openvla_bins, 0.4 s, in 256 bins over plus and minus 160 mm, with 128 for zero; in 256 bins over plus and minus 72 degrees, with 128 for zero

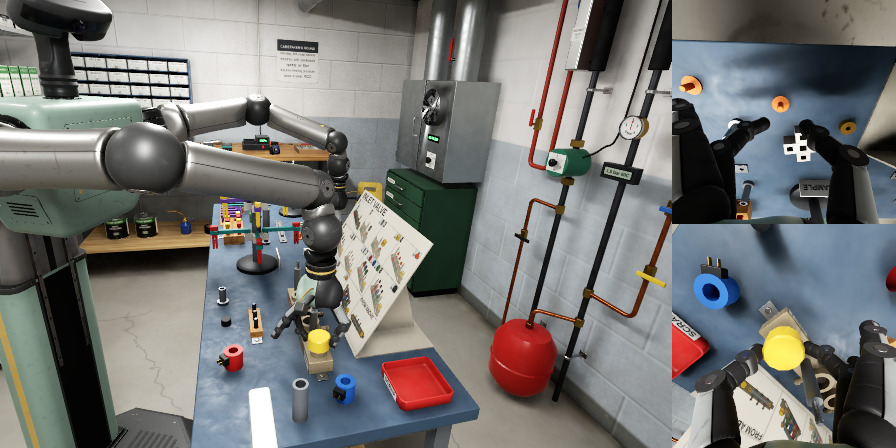R -35 234 791, -4 94 34, -95 -14 27, 42, tips 0 -31 145, 23 88 140, 0 29 146, -23 84 143. L -5 20 1359, -6 94 34, 21 34 -91, 33, tips 0 27 145, 23 -100 131, 0 -24 146, -23 -100 131. Base. Camera 564, 5 -94 -35

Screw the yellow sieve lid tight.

128 128 128 129 113 123 88 128 122 129 128 129 128 128 136 130 128 130 128 128 128 128 128 128 128 67 128 128 128 128 128 128 128 128 128 128 128 128 128 128 128
